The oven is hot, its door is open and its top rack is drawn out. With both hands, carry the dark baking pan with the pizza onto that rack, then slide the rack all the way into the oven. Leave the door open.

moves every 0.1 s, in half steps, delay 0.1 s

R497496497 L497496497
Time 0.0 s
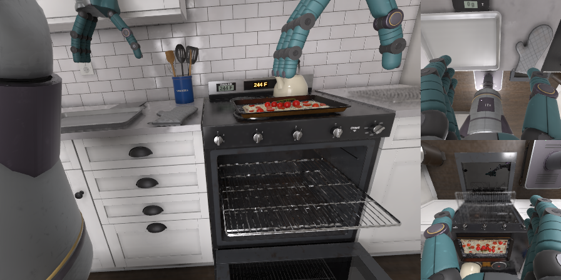C521 R568504367500600500400500499202t500381732i537616735m500616735r463616735e490347327 L395483476500600500600500501202t500620732i537383734m500383734r463383734e345353385

Lr500497499
Lr500483493
Lr500472487
Lr500463478
hold
Lr500480485
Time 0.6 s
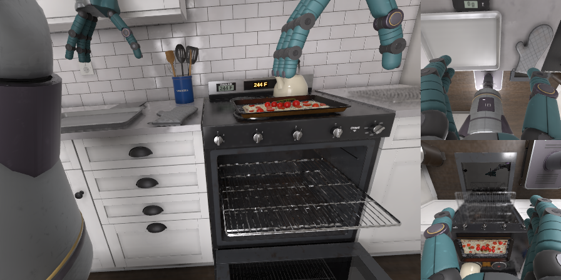C521 R568504367500600500400500499202t500381732i537616735m500616735r463616735e490347327 L395483476500600500600500501202t500620732i537383734m500383734r463350718e345353385

hold
hold
Lr500499499
Ri500504499r500504499
Ri500517493r500517493
Ri500528487r500528487 Lr500498498
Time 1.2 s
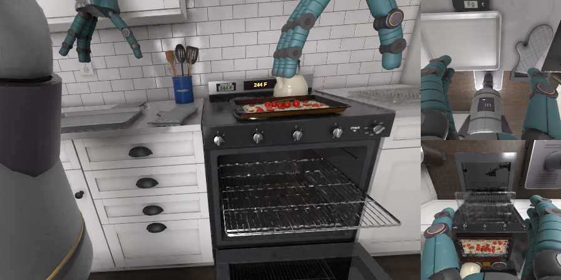C521 R568504367500600500400500499202t500381732i537617735m500616735r463617735e490347327 L395483476500600500600500501202t500620732i537383734m500383734r463337708e345353385

Ri500537478r500537478
Ri500527482r500527482
Ri500519485r500519485
Ri500510491r500510491
Ri500506495r500506495
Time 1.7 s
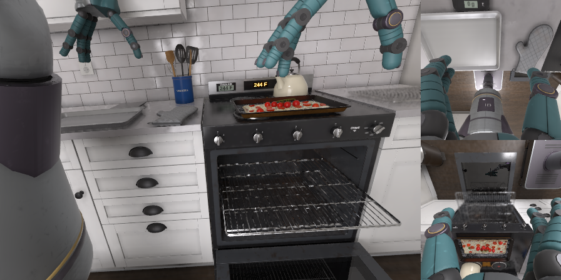C521 R568504367500600500400500499202t500381732i537658711m500616735r463658711e490347327 L395483476500600500600500501202t500620732i537383734m500383734r463338709e345353385

Rt500501500 Lt500499500i500501500m500501500r500498498
R501496504501500499500t500506500m500494500 L504498499501504499500t500494500i500506500m500506500
R508498512504502499500t500512500m500489500 L514502498501512499500t500488500i500512500m500512500
R516500524507504499500t500511500m500489500 L529506496502522496500t500489500i500512500m500512500
R523502535508506500500t500510499m500489499 L543508497503532495500t500491500i500511500m500511500
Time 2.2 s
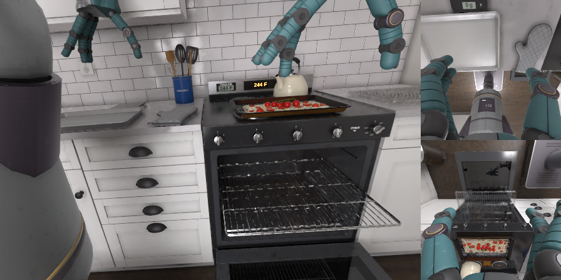C521 R569504369500600501400500499195t500387732i537664706m500610735r463664706e491347327 L396484476501600501600499497195t500613732i537390735m500390735r463339710e346353385

R527500543511508501500t500507499m500489499 L550510499503536495500t500493500i500511500m500511500
R529500544513508499500t500506500m500489500 L552510499505538493500t500494500i500511500m500511500
R529502544511508498500t500506500m500488500 L551510497505536493500t500494500i500511500m500511500
R527500545511508498500t500507500m500487500 L550510496505536493500t500493499i500511500m500511500
R526500544513508499500t500508500m500488500 L550510496506536492500t500492499i500511500m500511500
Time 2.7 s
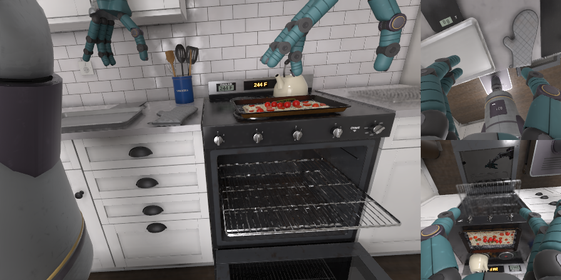C521 R576506380500600509400499506165t500399732i537664706m500592735r463664706e497351329 L409487476505600503594496465165t500601733i537408735m500408735r463339710e347355388

R527500543513506499500t500508500m500488500 L551510497506536492500t500491500i500511500m500511500
R529502544513506499500t500508500m500487500 L551508497507536493500t500491500i500512500m500512500
R527502545514508498500t500509500m500488500 L551510497507538493500t500490500i500512500m500512500
R527502545513508499500t500510499m500488500 L551510497507536493500t500490500i500512500m500512500
R526500544511508498500t500510499m500488500 L548510497507536493500t500490500i500512500m500512500
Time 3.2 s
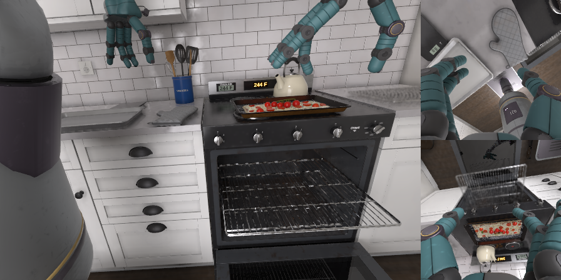C521 R584507393500598519401497513134t500410732i537664706m500572734r463664706e504356331 L424491476511599505576495435136t500589732i537426735m500426735r463339710e349358392

R527500545513508499500t500510500m500488500 L551510497507536493500t500490500i500512500m500512500
R529500544514508498500t500510500m500488500 L551510497507536493500t500489500i500512500m500512500
R527500543513506499500t500511500m500488500 L551510497509536495500t500489500i500512500m500512500
R527500543513506499500t500511500m500488500 L551510497510536494500t500489500i500512500m500512500
R527502543513508499500t500510500m500488500 L551510497510536494500t500489500i500512500m500512500
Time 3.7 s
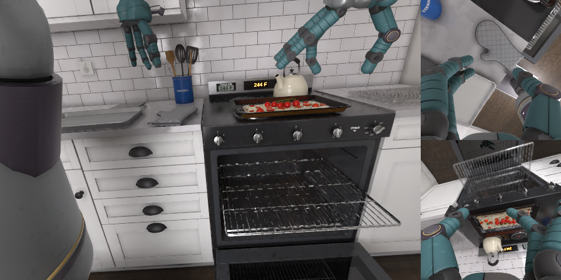C521 R592508406501596529402495520102t500424732i537664706m500555734r463664706e511361333 L438494476517598507549498413103t500575732i537444735m500444735r463339710e352362397

R529502544513508499500t500512500m500488500 L551510497510536494500t500489500i500512500m500512500
R527500545513508499500t500512500m500488500 L551510497512536495500t500488500i500513500m500513500
R527500545514508501500t500512500m500488500 L550508499512534495500t500488500i500513500m500513500
R527500543514508501500t500512500m500488500 L551510494512536495500t500488500i500513500m500513500e513528526
R529502541513506499500t500512500m500489500 L548510497513536496500t500488500i500512500m500512500
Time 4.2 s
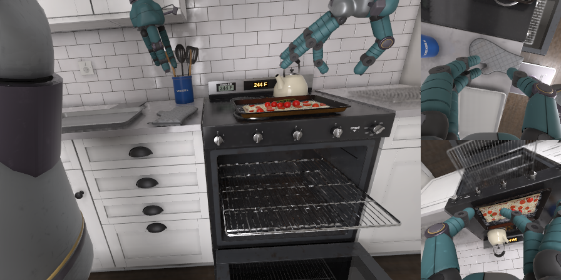C521 R600509419501593538404491526068t500441732i537664706m500537735r463664706e518367336 L453498476523597509517505402068t500558732i537462735m500462735r463339710e355367401

R527502543513506499500t500512500m500495500 L551510497513536496500t500487500i500506500m500506500
R529500544514508501500t500512500m500496500 L552508499512534495500t500487500i500504500m500504500
R529500544513508502500t500512500 L551510497513534496500t500487500
R529500544513508502500t500512500 L550510496514534495500t500487500
R527502545514508501500t500512500 L551510497514536495500t500496500i500501500m500501500
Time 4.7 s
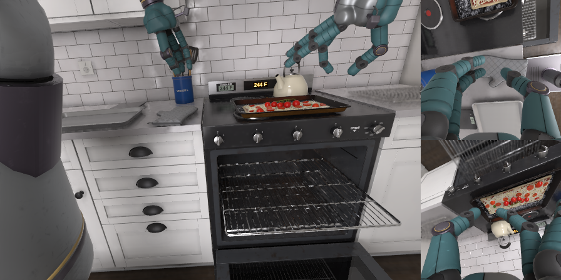C521 R608511431502588547406486530040t500458732i537664706m500526735r463664706e525375338 L467502476528595511483516403039t500540732i537473735m500473735r463339710e359373406

R527502543513508499500t500501500m500498500 L550510496516536497500t500494498i500506498m500506498r500499499
R527500543513506499500t500505498i500495504m500489496r500495504 L551510497516534497500t500497500i500501500m500501500r500497497
R527500543513506502500t500503500i500500501m500501500r500500501 L553510496516534497500t500495499i500502499m500502499
R530502543513508502500m500503501 L550510499516534497500t500489497i500506498m500506498r500501500
R527502545513508502500t500503501 L551510497516534497500t500498500i500498500m500498500r500495496
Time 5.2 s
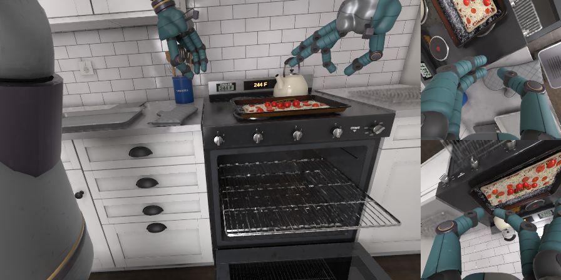C521 R616512443502583555408480534024t500468731i537662708m500520733r463662708e531385340 L481505476534593513453529416027t500532732i537476734m500476734r463340711e364380410

R526500544514508501500t500502499m500497499 L551510497516534497500t500498500i500499500m500499500r500495495
R527500543514506501500t500509497i500495505m500485494r500495505 L551510497519534497500t500502502i500495502m500495502r500492493
R529500541513506502500t500502500i500500499m500501500r500500499 L550510496519532497500i500497501m500497501r500494494
R529502544514506504500i500501499r500501499 L551508497519532497500r500494494
R530500546514508501500i500505495r500505495 L551508497519534497500r500494494e529540517
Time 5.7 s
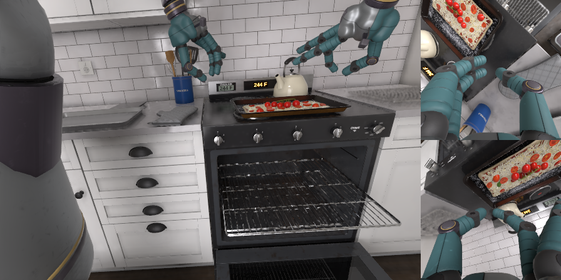C521 R624514456502578563411473537014t500474730i537660710m500516731r463660710e538396344 L496509476539591515430540441025t500528732i537475734m500475734r463341711e369387414

R529502544513508502500i500504496r500504496 L551510497520534498500r500494494e527542516
R526500544513508502500i500505495r500505495 L551510497520532498500
R527502543514506504500i500506494r500506494 L551510497520532498500
R529502544514506504500i500504496r500504496 L553510496520532498500
R529502544513508502500i500504496r500504496 L553510496521532497500r500494494
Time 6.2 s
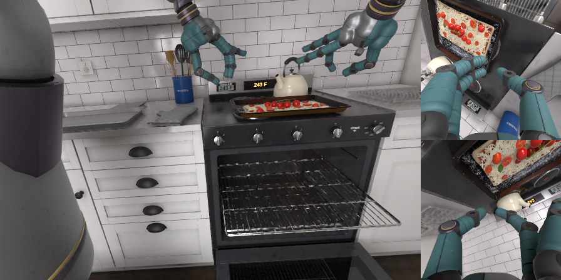C521 R632515469503571570415465539025t500472731i537659711m500525734r463659711e543409348 L510512476544588517416547473026t500528732i537474735m500474735r463342712e376396417

R523500538511506501500 L544508495519526497500
R517498528510506499500i500504496r500504496 L530504497514520498500
R508494515507504499500i500504496r500504496 L517498498509512498500r500493494
R501494504i500504496r500504496 L504498496504504499500r500493494
Ri500504496r500504496 L496496498
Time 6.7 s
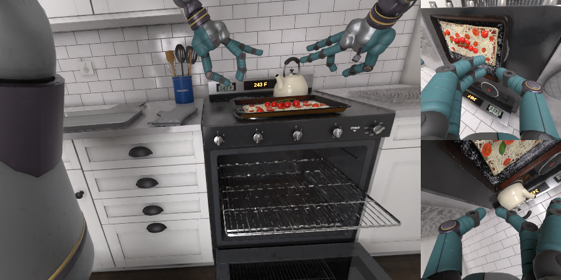C521 R638517478504565576417459539025t500472732i537657713m500525734r463657713e546421353 L521515476548586519413549499026t500528732i537474735m500474735r463342712e381402418

Ri500508493r500508493
Ri500509492r500509492
hold
Ri500506494r500506494
R495490497i500506494r500506494 L496494496
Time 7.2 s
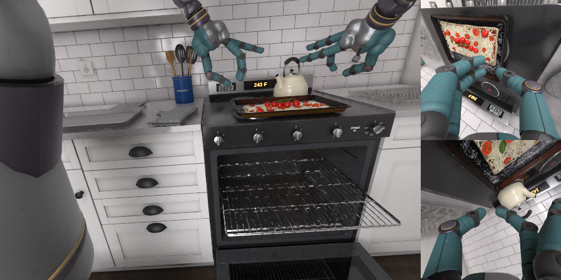C521 R638516479504565576417460539025t500472732i537659711m500525734r463659711e546421353 L521515476548585520413550499026t500528732i537474735m500474735r463336707e381401418

R493488495i500506494r500506494
Ri500506494r500506494 L496494496
hold
hold
hold
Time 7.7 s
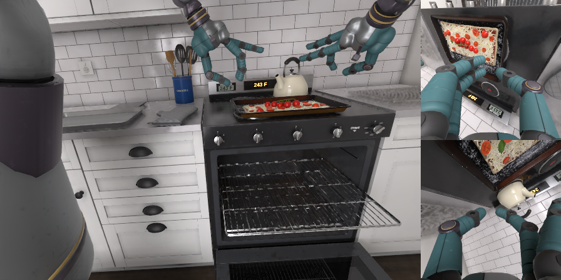C521 R637515478505565576417460539025t500472732i537659711m500525734r463659711e545419352 L521515476549585520413550499026t500528732i537474735m500474735r463336707e381401418

R497500497 L497500497
R497510497e505538509 L497510497e505530506
R497526497e504554507 L497528497e505548506
R497544497e502566509 L497546497e508560503
R499552499e505570509 L499554499e510562502
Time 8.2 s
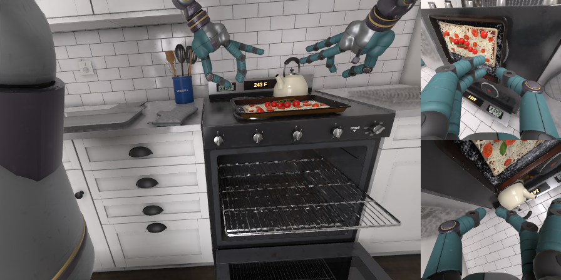C521 R637519478504565576417460539025t500472732i537659711m500525734r463659711e546423352 L521518476548585520413549499026t500528732i537474735m500474735r463336707e381405418

R497546497e504566507 L499546499e508558503
R497538497e504560507 L496540498e507554502
R496532496e502558509 L496534498e507550502
R496532496e501558510 L496532498e508550500
R497524497e501554510 L499524499e506550500
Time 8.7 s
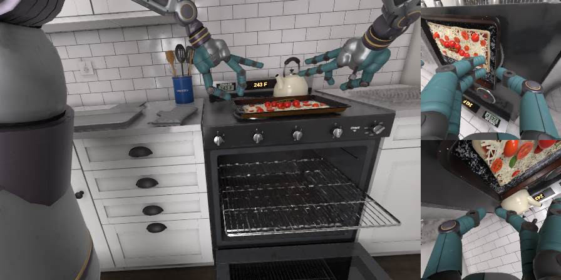C521 R637532478504565576417460539025t500472732i537659711m500525734r463659711e546436352 L521531476548585520413550499026t500528732i537474735m500474735r463336707e381417418

Le506534500
L497498497
hold
R496498496
hold
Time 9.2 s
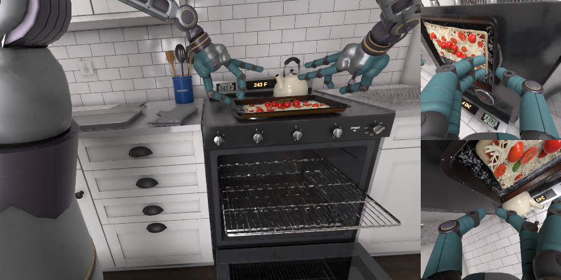C521 R638535478505565576417460539025t500472732i537659711m500525734r463659711e546440352 L521534476549585520413550499026t500528732i537474735m500474735r463336707e381421418

R497500500
R497498503 L501498504
R497502508 L505500509
R496512514 L509510516
R495522515 L512520519
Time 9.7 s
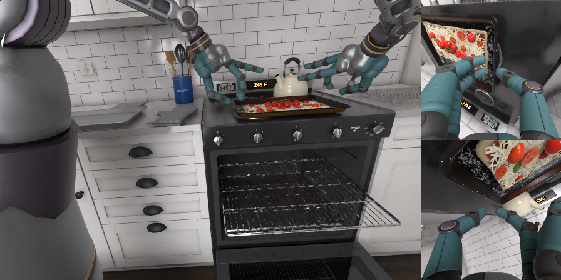C521 R638536479504565576417460539025t500472732i537659711m500525734r463659711e546441353 L522535477548585519413549499026t500528732i537474735m500474735r463336707e382423419

R495530510 L508530512
R496530501 L503534503501502499500
R496522496 L499526496
R495514494 L497516497
L499504499
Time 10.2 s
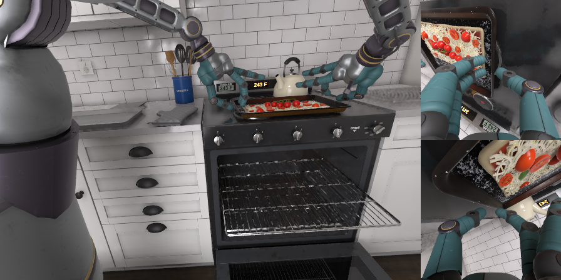C521 R637545482504565576417460539025t500472732i537659711m500525734r463659711e547447355 L524544480548586519413549500026t500528732i537474735m500474735r463336707e385430420

hold
hold
R496496498 L497496497
hold
hold
hold
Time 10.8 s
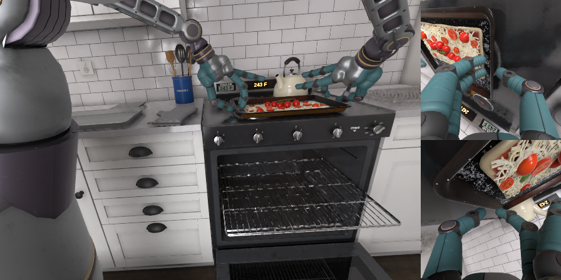C521 R637546482504565576417460539025t500472732i537659711m500525734r463659711e547447355 L524545480549585519413550500026t500528732i537474735m500474735r463336707e385430420

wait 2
R497498497 L497498497
R497502497 L497504497
R497506497 L497508497
R497506497 L499508499
R497506497 L499506499
R497494497 L497496497
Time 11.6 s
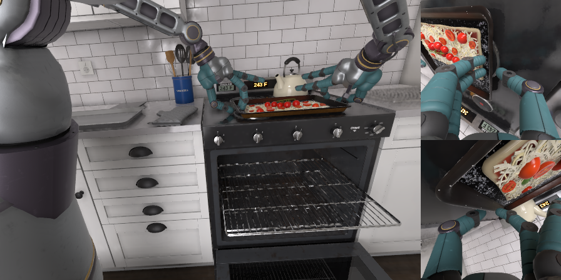C521 R637548482504565576417460539025t500472732i537659711m500525734r463659711e547449355 L524547480549585519413550500026t500528732i537474735m500474735r463336707e385431421

L497494497
Lt500502500
Lt500501500
R496494498
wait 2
R497498497
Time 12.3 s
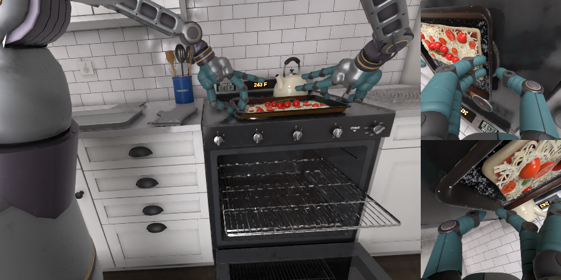C521 R637548482504565576417460539025t500472732i537659711m500525734r463659711e547448355 L524546480549585519413550500026t500528732i537474735m500474735r463336707e385431421

R497504497
R497508497
R497508497
R497506497
R496494498
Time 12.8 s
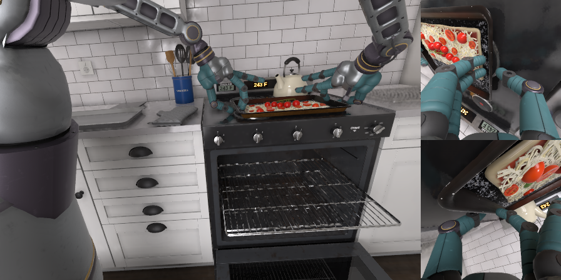C521 R637550482505565576417460539025t500473731i537659711m500526734r463659711e547450355 L524546480549585519413550500026t500528732i537474735m500474735r463336707e385431421

R496494498
Rt500499501
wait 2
Rt500499500
Rt500501500i500505495m500499500r500505495 Lt500499500i500502500m500502500
R497496497t500505500m500495500 Lt500495500i500505500m500505500
R495498497 L500498497
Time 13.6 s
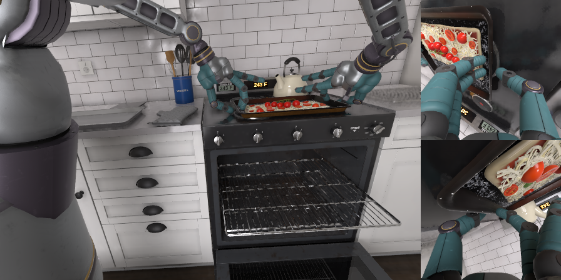C521 R637550482505565576417460539024t500473732i537658712m500526734r463658712e547450355 L524546480549585519413550500025t500528732i537475735m500475735r463336707e385431421

R495498497t500505500m500501500 L500500497t500495500i500505500m500505500
R495498497t500505500m500502500 L500502497t500495500i500505500m500505500
R495498497t500505500 L501500499t500495500i500505500m500505500
R493498498t500505500 L501500499t500496500i500505500m500505500
R493498498t500505500 Lt500496500i500505500m500505500
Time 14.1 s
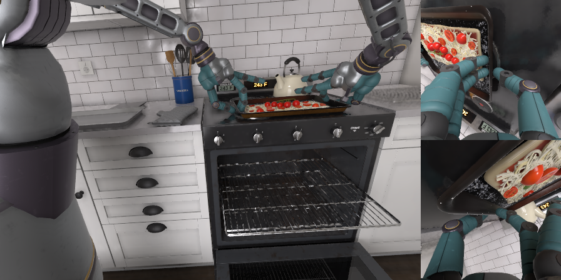C521 R636550482505565576417460539017t500480732i537657713m500526735r463658713e547449354 L525548480549585519413550500010t500520732i537483735m500482735r463336707e386432421

Rt500505500 L497498497t500501500i500501500m500501500
Rt500501500m500496499r500506494 Lt500493497i500506497m500506497r500502501
R496496498t500507496i500503497m500485495r500503497 Lt500484493i500513494m500513494r500506505
Rt500516492i500499501m500473489r500499501 Lt500475488i500520491m500520491r500510508
Rt500522489i500495504m500466484r500495504 L497496497i500519492r500510508
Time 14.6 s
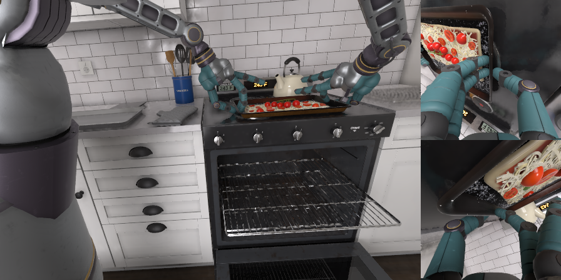C521 R636551482504565576417460539010t500484731i537656714m500522734r463656714e547449354 L525548480549585519413550499005t500518731i537485734m500485734r463340710e386432421

Rt500516493i500491507m500476490r500491506 Lr500510508
R497494497500500500500t500510496i500489508m500484494r500489508 Lr500510507
Rt500508496i500492505m500487495 Lr500511507
R499494499 Lr500511507
Ri500497502r500502499 Lr500511507
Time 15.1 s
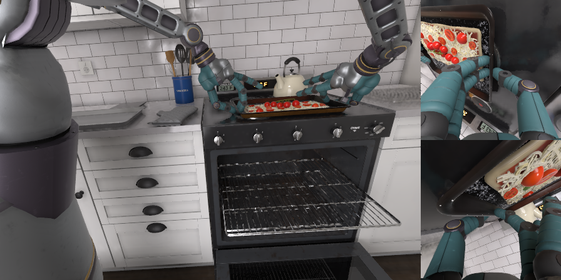C521 R635551482503565576417459538008t500484731i537642724m500521733r463640725e548450354 L525548480549585519413550498004t500517731i537486734m500485734r463356722e386432421

Rt500510496i500493504m500485495 Lr500511506
Rt500513495m500481493 Lr500510505e516506494
Rt500515493i500497502m500477490 Le523498487
Rt500518492i500497502m500473488 L499496496r500507503e529492482
Rt500515493i500497502m500477490r500499500 Le531492481
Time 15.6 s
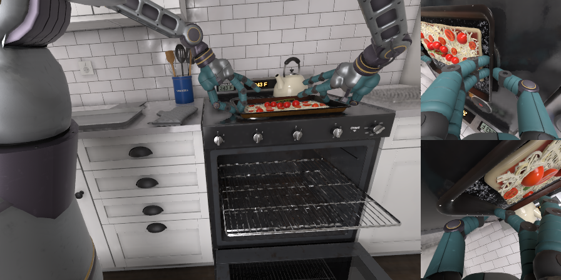C521 R635551482503565576417459538008t500485731i537637727m500521733r463642724e548450354 L525548480549585519414550499004t500517731i537486734m500485734r463370730e387431420

Rt500517492i500499500m500473489 Le531494481
R497490497t500520491m500470487r500498501 L500492497e529496482
R493482495t500522489i500500499m500466484r500494503 L504484496
R492470494i500497501r500493504 L506472495
R491454492i500495502 L505456490
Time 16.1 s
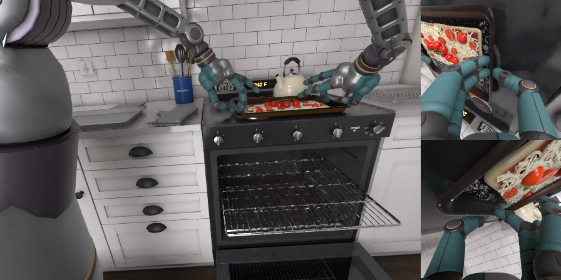C521 R635550481503565576417459539007t500485731i537634728m500520733r463637727e548450354 L525548480549585519413550498004t500518731i537487733m500486734r463375732e391427415

R491448478i500494503m500468485r500495503 L503444476
R490452456i500494503 L500448452
R488466430 L500462428
R488478411 L499478409i500515494m500516493r500501501
R489486400i500498501 L499484397
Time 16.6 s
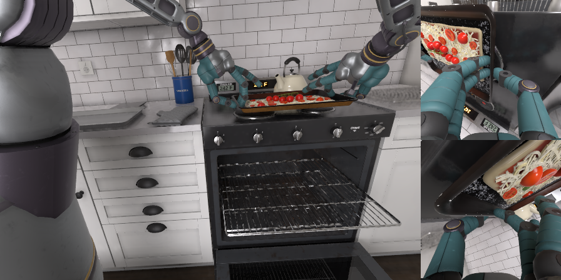C521 R635542471504565576417460539007t500484731i537626732m500519733r463631730e547439346 L525540470549585519414551498003t500518731i537488733m500487733r463375732e390417411

R488490393 L498486389
R488490390 L498486387
R489488389 L498486387
R489490389 L499486388
R488490390 L499486388
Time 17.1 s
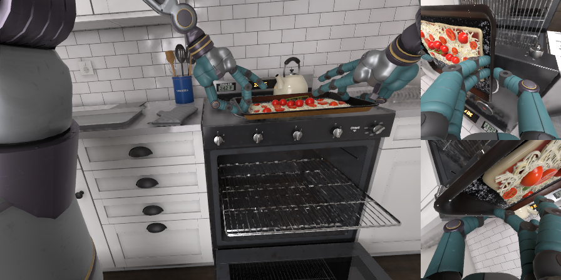C521 R634542444505564577417459539007t500484731i537625732m500519733r463631730e546430327 L524540442550584520414551499003t500518731i537488733m500487733r463375732e394400395

R488492390e491482451 L498488387
R488490390e491484454 L498486387
R488490390e491486454 L498488387501502504500
R488490390e490488453 L498486387
R488490390e490490456 L499490385
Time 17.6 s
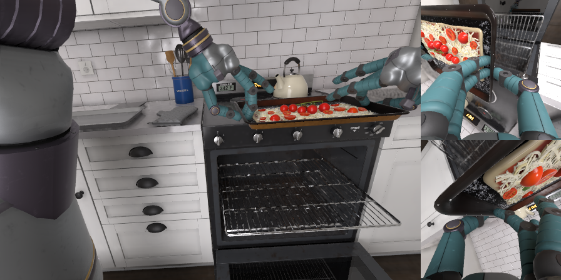C521 R633541415504564577417459539007t500484731i537625732m500519733r463631730e543423311 L523539414550584519414551498003t500518731i537488733m500487733r463376733e401388374

R488494390e490492456 L498490387
R488504393 L499502391
R487526402 L499524399
R488556420e511546452 L498552416
R490582450e519572449 L499578445
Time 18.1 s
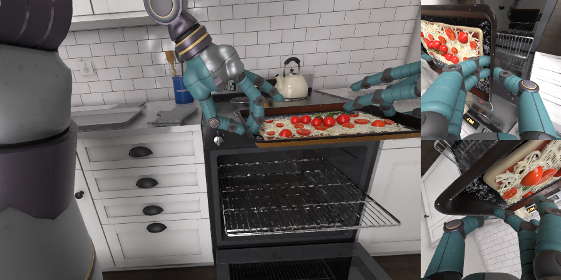C521 R632546388504564577417459539007t500484731i537625732m500519733r463631730e540421297 L521543387549585519414551498003t500518731i537488733m500487733r463375733e409383349

R490596474e522588453 L499592472
R489600491499500499500e525594465 L498598489
R489600497e520592471 L496598496
R490598498e518594478 L496598496
R489600497e517598483 L497598494
